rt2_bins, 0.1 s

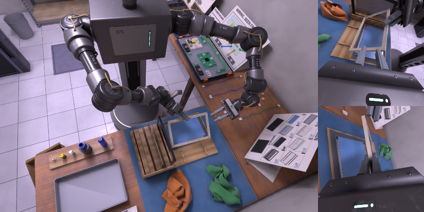R 484 229 136, 60 67 -44, 55 5 83, 9. L 512 384 146, 12 -84 -53, -99 -14 0, 28. Base. Camera 798 -79 977, -44 18 -88, 23 97 8

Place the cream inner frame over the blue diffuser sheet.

0 127 127 124 128 125 130 255 128 128 128 128 128 128 190 128 128 128
